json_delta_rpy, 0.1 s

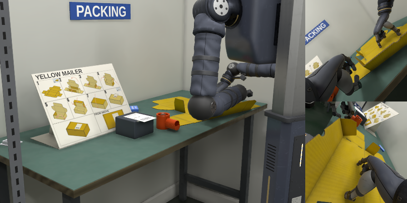R 504 -141 15, 1 1 -100, 1 100 1, 65, tips 17 -9 122, 15 98 125, 6 43 74, -10 40 67, -22 39 59. L 331 37 57, 48 9 -87, -87 -9 -48, 6, tips 17 -31 105, 18 -61 106, 7 -44 74, -9 -40 66, -21 -39 59. Base. Camera -991 974 486, 87 -43 -23, -44 -90 0

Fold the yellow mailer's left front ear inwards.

{"right": {"grip": 0.64, "index": {"index_x": 0.1, "index_y": -1.0, "index_z": 1.1}}, "left": {"position": {"x": 3.1, "y": 0.2, "z": -4.1}, "grip": 0.10}}
